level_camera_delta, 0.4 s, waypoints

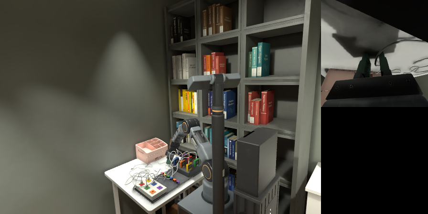R 25 744 1441, -31 95 8, -26 0 -97, 24. Base. Camera 762, -1 18 98, 100 6 0

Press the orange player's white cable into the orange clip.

R500500500500501501488 B500500500
